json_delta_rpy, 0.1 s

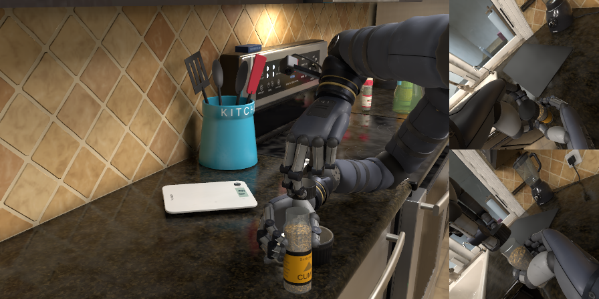R 481 -62 1033, 8 97 -24, 100 -8 0, 35, tips 16 20 124, 21 69 125, 4 71 125, -12 70 122, -28 87 110. L 468 -75 1123, 3 1 -100, -75 -66 -3, 35, tips 16 -20 124, 24 -71 126, 6 -69 125, -10 -43 56, -22 -42 50. Camera 740 573 1395, -21 -93 -30, -98 22 0

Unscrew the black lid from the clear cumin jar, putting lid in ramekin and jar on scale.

{"right": {"position": {"x": 0.9, "y": -5.7, "z": 4.7}, "grip": 0.21}, "left": {"position": {"x": -9.8, "y": -11.9, "z": -1.1}, "rotation": {"roll": 0.7, "pitch": -1.0, "yaw": -7.3}, "grip": 0.21}}
